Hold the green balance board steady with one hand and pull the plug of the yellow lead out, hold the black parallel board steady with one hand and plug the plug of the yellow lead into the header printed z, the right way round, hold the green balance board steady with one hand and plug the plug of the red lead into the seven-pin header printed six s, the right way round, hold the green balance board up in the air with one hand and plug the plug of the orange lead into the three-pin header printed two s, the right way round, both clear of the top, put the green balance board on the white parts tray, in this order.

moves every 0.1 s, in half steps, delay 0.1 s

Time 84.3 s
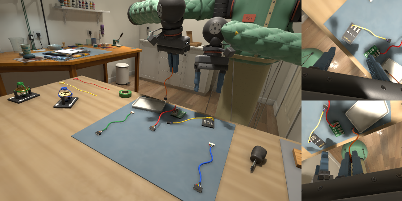C525 R522542407518597518426502568005e480490520 L554557395500598480400498492077e671515363

L503512494532478506500
L502512495532478506500
L500512496531476508500
L497512495530476509500
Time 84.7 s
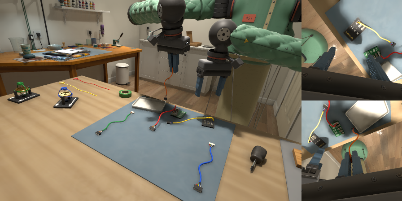C525 R522542407518597518426502568005e480490520 L554560393498600503403499476077e677523365

L495512496531476511500e520536512
L494510497531478511500
L492510497529478512500
L488510499528478515500
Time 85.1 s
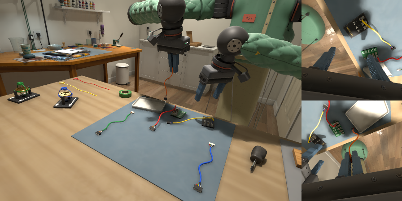C525 R522542407518597518426502568005e480490520 L553563392489597523408499460077e682531367

L487512498529476516500e519564533
L487512498527478517500e517566536
L487512500527478517500
L482510500525478518500
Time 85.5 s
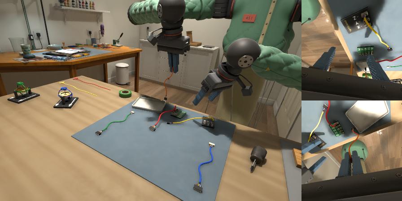C525 R522542407518597518426502568005e480490520 L550566392473588539416498445077e688542372

L479512499526476520500
L476512501525476521500
L474510502523478522500
L471510504522478525500
